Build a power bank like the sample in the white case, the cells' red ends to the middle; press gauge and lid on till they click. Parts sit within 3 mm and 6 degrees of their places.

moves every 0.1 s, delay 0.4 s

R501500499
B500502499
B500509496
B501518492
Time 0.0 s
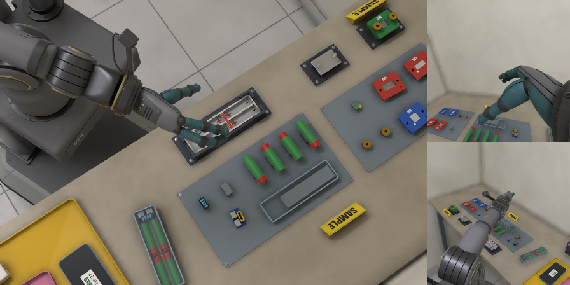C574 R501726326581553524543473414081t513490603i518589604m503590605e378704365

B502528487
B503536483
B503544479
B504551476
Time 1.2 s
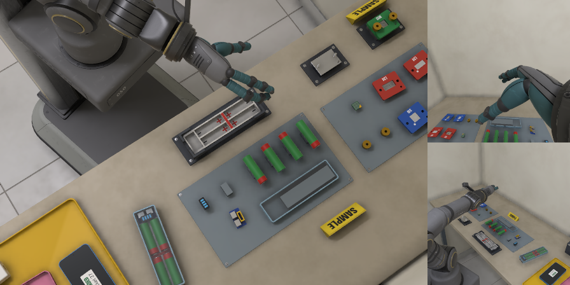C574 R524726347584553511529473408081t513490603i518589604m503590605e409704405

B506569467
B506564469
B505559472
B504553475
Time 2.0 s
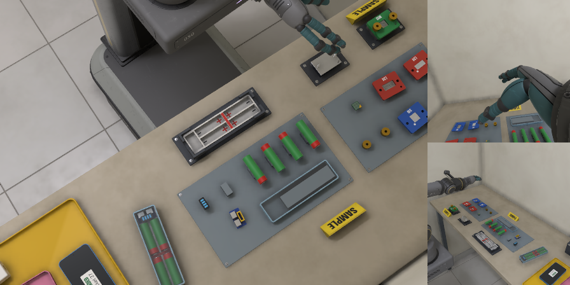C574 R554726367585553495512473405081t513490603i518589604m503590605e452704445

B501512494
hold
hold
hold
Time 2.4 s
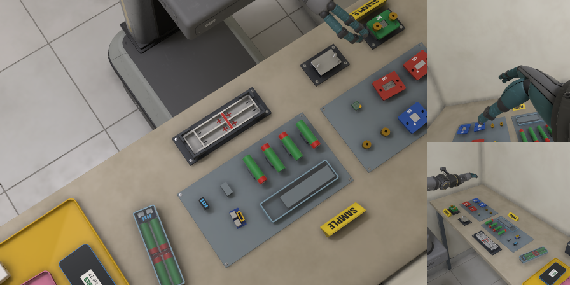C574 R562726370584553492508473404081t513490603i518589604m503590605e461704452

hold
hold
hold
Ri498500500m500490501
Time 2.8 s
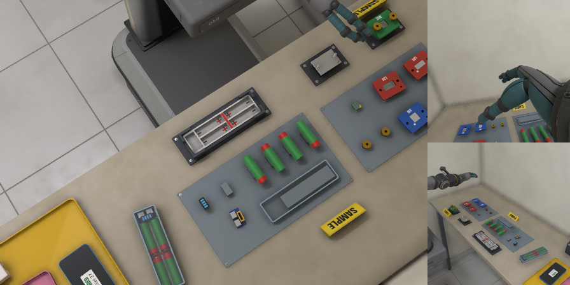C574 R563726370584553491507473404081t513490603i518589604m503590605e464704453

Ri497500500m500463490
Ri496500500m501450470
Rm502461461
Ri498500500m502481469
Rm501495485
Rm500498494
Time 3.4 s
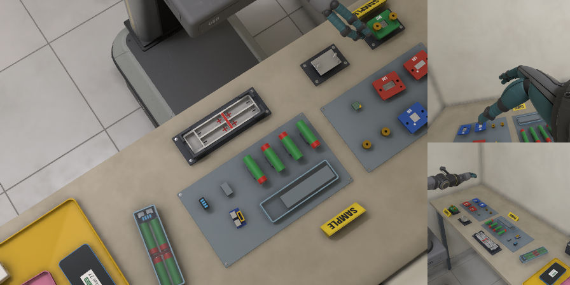C574 R563726370584553491507473404075t513490603i516589604m503566602e464704453

Rm500500496
R500500498m500500497
R499500494498501503500
R498499485495501509500
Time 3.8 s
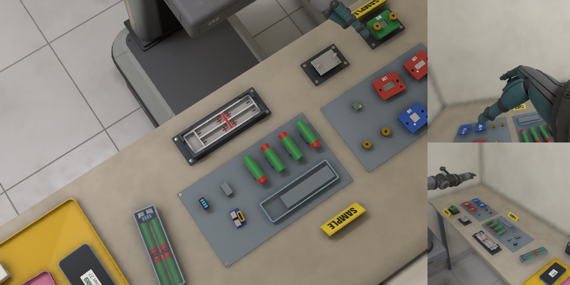C574 R563726370584553491507473404061t513490603i513589604m505537566e464704453

R496499474492502517500
R493500460488503525500
R489503448487504533500e547480489
R484507436486504539500e555479481
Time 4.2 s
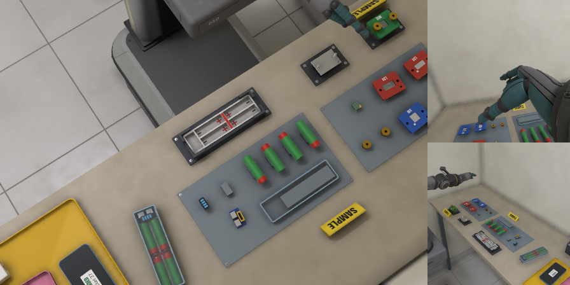C574 R562726370584554491507472404061t513489603i513589604m505537563e465703453

R478512428488502544500e560481471
R469518421490501547500e558486459
R460524418494500548500e553492448
R452530418498499547500
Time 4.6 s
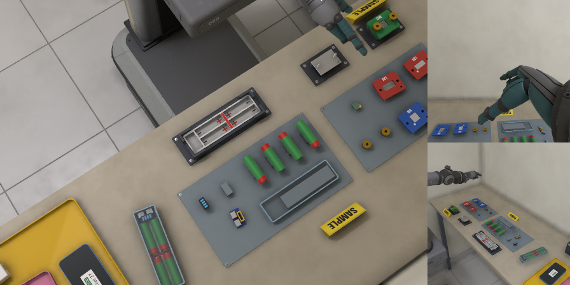C574 R560727357566573480513463408061t513489603i513589604m505537563e478697450

R445534423503498543500
R441535431506497538500e522511437
R440534441507497532500e512514443
R445530453507498525500e503515451
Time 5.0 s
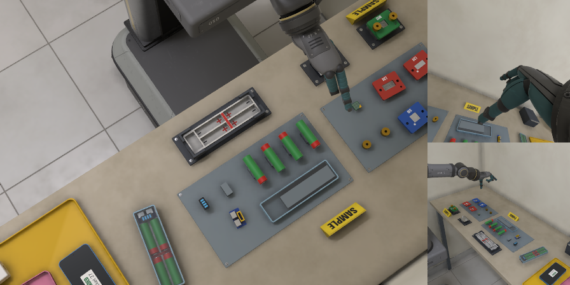C574 R551732336529591471529463412061t513489603i513589604m505537563e492694441

R454524465506498518500
R469516478504499512500
R482509488
hold
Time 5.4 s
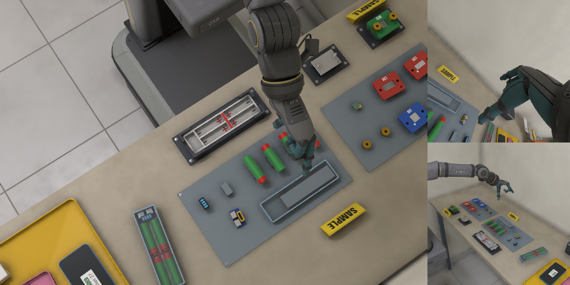C574 R533743313487596475544483412061t513489603i513589604m505537563e501696421

hold
hold
R500500500
hold
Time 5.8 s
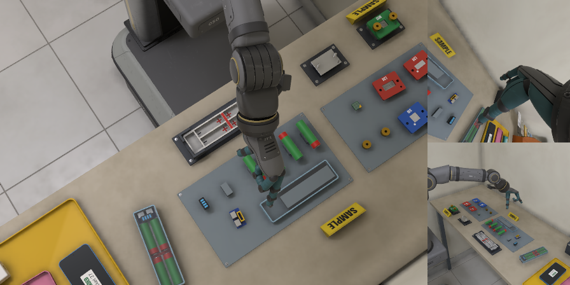C574 R520750304472594480548496412061t513489603i513589604m505537563e501700411

R500501500
R500505500e499505500
R500512500e499513499
R500520500e500521499
R500528500e500526499
R501533500e501528499
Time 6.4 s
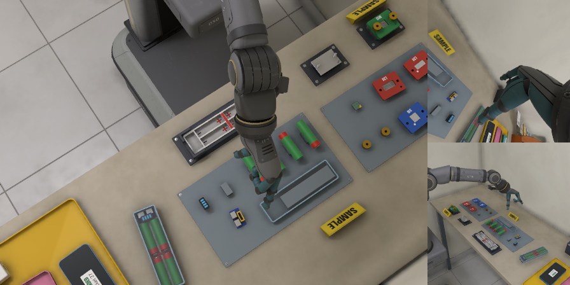C574 R519750304471594480547496412061t513489603i513589604m505537563e501700411

R500534500e500529499
R500532500e500529499
R500530499e500529499
R500528499e500529499
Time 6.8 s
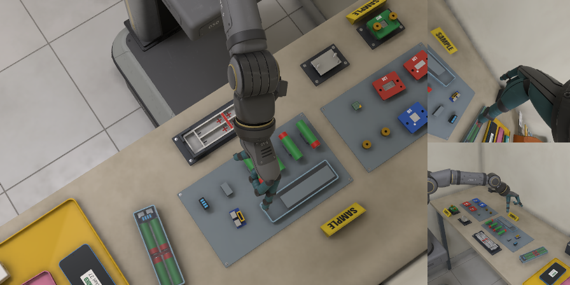C574 R519755304471594480547496412061t513489603i513589604m505537563e501705411

R500528499e500529499
R500528500e500529500
R500528500e500529500
R500528500e500529500
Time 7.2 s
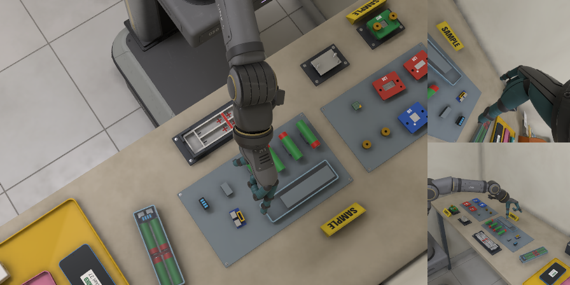C574 R520766304471594480547496412061t513489603i513589604m505537563e501714411

R500528500e500529500
R500529500e500529500
R500528500e500529500
R500524500e500529500
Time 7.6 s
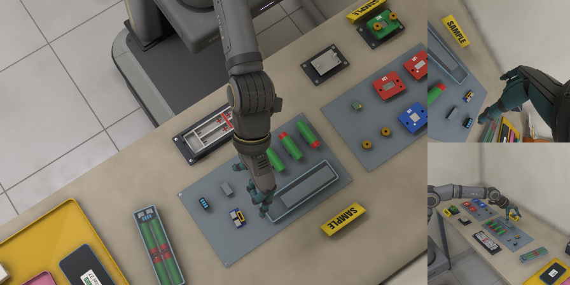C574 R520775304471594480547496412061t513489603i513589604m505537563e501723411

R500517500e500524500
hold
hold
hold
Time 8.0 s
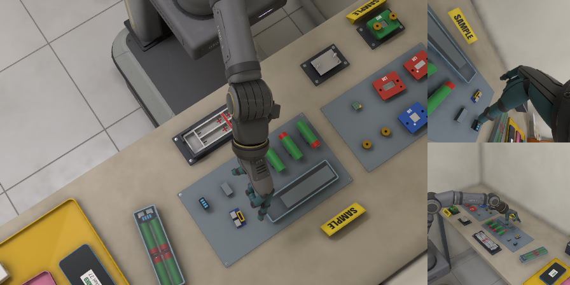C574 R520784304471594480547496412061t513489603i513589604m505537563e501732411

hold
R500504498t500504501i500497501
R499507496t500509501i500491501
R499509494t500511501i500489501
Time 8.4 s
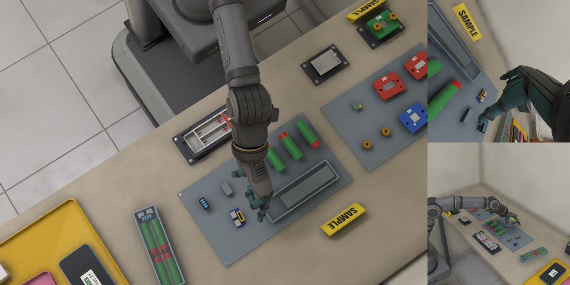C574 R520788304471594480547496412061t513489603i513589604m505537563e501738411

R499509494t500513500i500488500
R499509494t500512500i500488500
R499509494t500512500i500487500
R499509493t500513500i500487500
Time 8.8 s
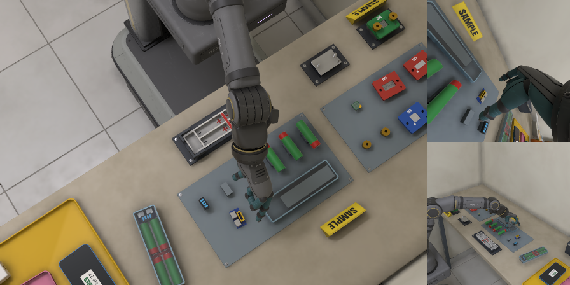C574 R519790303471594480547496412049t513497605i513581605m505537563e501739410

R500509493t501515499i501487499m500500499
R500509493501501500500t500499500i500499500m500500499
R500509494t499501500i499499500m500499500
R499509494t501511497i501487497m500500499
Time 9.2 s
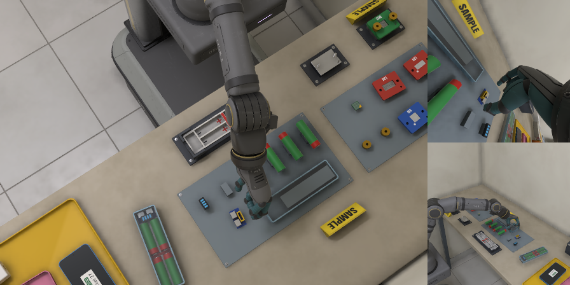C574 R519792302471594480547496412030t513509605i513568605m505537563e501739409

R499509495t503533489i504468488m500500498
R498510495t500502500i500498500m500501500
R498510496t499490502i498513503m500500501
R497510496
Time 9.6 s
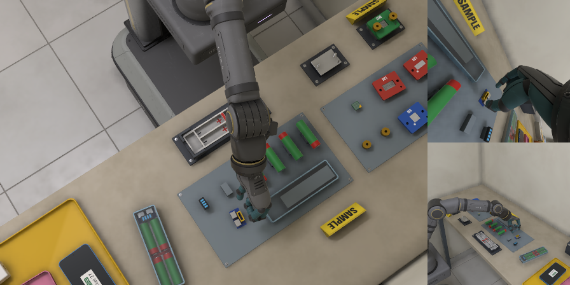C574 R519795300471594481547497412021t513515604i513562605m505536562e502741407

R497510497t499491502
R497510497
R497510498
R497510498
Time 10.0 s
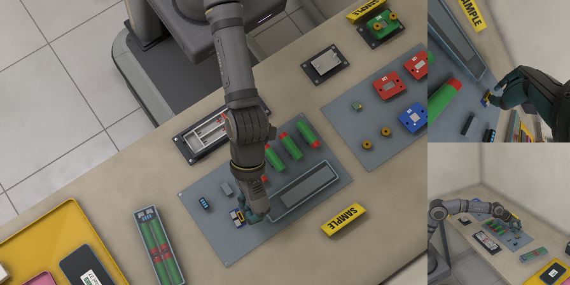C574 R519798298471594481547497412014t513521604i513558605m505537562e502742404

R497510498
R497507498
hold
hold
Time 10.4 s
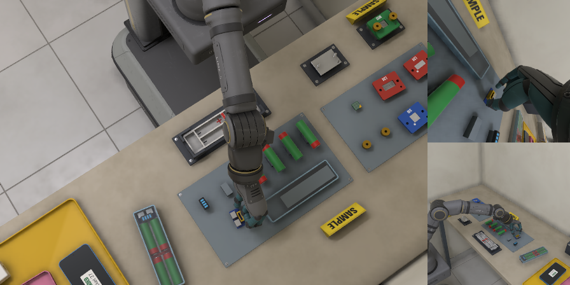C574 R518801297471594481547497412019t512517605i513561605m505536562e502742404

hold
Rt500507500i500496500
hold
Ri500496500
Rt501507499i500496500
Ri500500501
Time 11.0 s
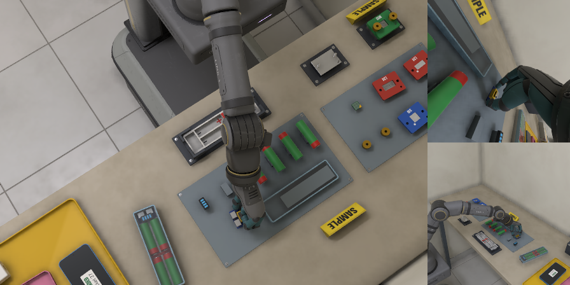C574 R517803297471594481547497412019t513517605i513561605m505536562e502743403

Rt501506500i500501500
Rt501504499i501496499
Rt501507498i501491498m500500498
Rm500500497
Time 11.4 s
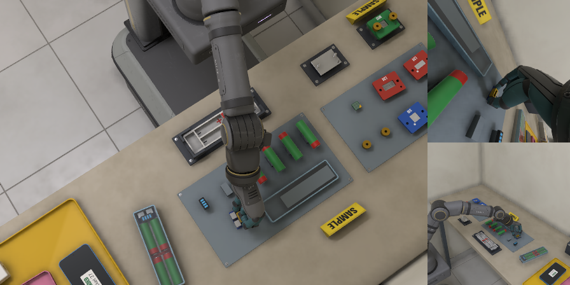C574 R517803297471594481547497412012t512522605i513557605m505536562e502743403

R500499500t501508498i501492498
R500495500i501491498m500500497
R500487500m500500497
R498479503501499499500t501506499i501494499
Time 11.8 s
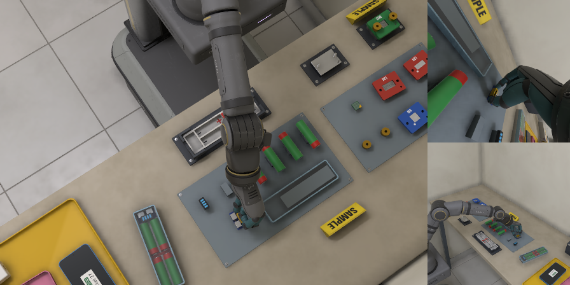C574 R517803297471594481547497412009t512525605i513557605m505536562e502743403

R495471509502498499500t500503499i500497499m500500498
R488471520504497498500
R480477534505496497500
R473486546506496496500m500500501
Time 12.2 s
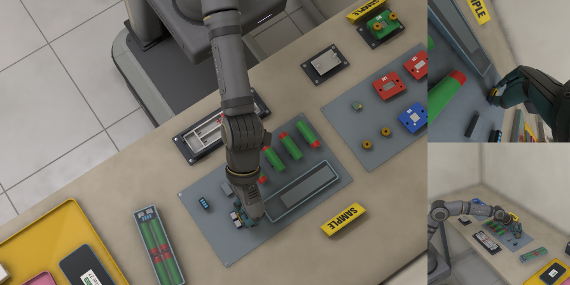C574 R517801297471594481547497412008t513525604i513555605m505537557e501742403

R469493554507495495500
R466497558507495495500t500504499i501495499
R465499560507495495500t500505499m500501500
R467501558507495495500t500506499i501494499m500501499
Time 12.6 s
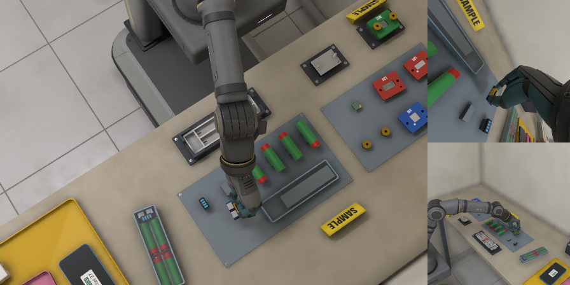C574 R514794302473595484549499413008t513525604i513556605m505537556e499740408

R470503553507496496500t500507498i501493498m500501498
R476509542506496496500t500507498i501492498m500500498
R483516528505497497500m500500498
R490517516t500507498m500500498
